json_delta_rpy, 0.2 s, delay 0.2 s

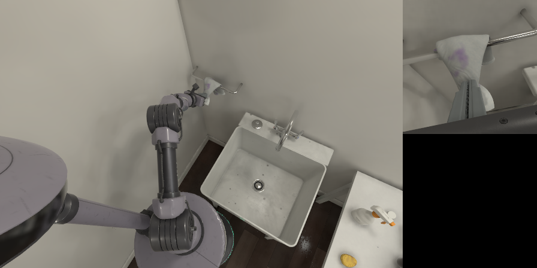R 669 312 1095, 73 0 -69, 1 -100 1, 2. Camera 106 -159 2093, 31 32 -89, 52 -84 -12

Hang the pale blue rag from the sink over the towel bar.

{"arm": {"position": {"x": 11.9, "y": -0.4, "z": -15.5}, "grip": 0.02}}
